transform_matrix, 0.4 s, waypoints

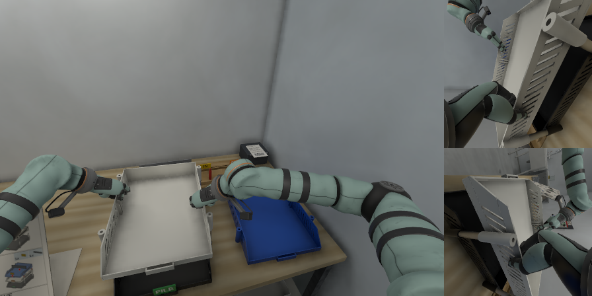R 523 -192 164, 52 -20 -83, 27 96 -7, 0, tips 13 34 104, 18 43 106, 6 44 105. L 655 30 162, 48 -7 -88, 21 98 3, 0, tips 13 -35 105, 18 -44 106, 3 -45 105. Base. Head -26 26. Camera 123 -42 616, 76 -39 -51, -44 -90 4
right matrix: -0.808 0.268 0.525 0.523 0.186 0.961 -0.204 -0.192 -0.559 -0.068 -0.826 0.164; gripper: 0.000; thumb: 0.013 0.034 0.104; index: 0.018 0.043 0.106; middle: 0.006 0.044 0.105
left matrix: -0.854 0.208 0.478 0.655 0.197 0.978 -0.075 0.030 -0.482 0.030 -0.875 0.162; gripper: 0.000; thumb: 0.013 -0.035 0.105; index: 0.018 -0.044 0.106; middle: 0.003 -0.045 0.105
base: 0.000 0.000 0.000
head: -0.457 0.461

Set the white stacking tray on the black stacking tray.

right matrix: -0.808 0.269 0.524 0.522 0.186 0.961 -0.206 -0.193 -0.559 -0.069 -0.826 0.162; thumb: 0.018 0.068 0.082; index: 0.015 0.018 0.092; middle: 0.004 0.032 0.098
left matrix: -0.853 0.208 0.479 0.655 0.198 0.978 -0.073 0.030 -0.483 0.032 -0.875 0.161; thumb: 0.019 -0.072 0.081; index: 0.014 -0.014 0.088; middle: 0.004 -0.036 0.100
